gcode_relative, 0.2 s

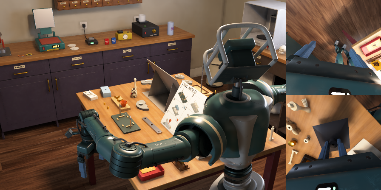R 198 -497 101, 0 -1 -100, -41 91 -1, 26. L 380 426 266, 0 0 -100, 26 -97 0, 110. Base. Camera -427 1039 1053, 60 -67 -44, -75 -66 -1

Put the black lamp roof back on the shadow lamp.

T1 G91 G1 X11.2 Y-6.0 Z43.3 A-0.2 B-0.6 C5.0 S18.0
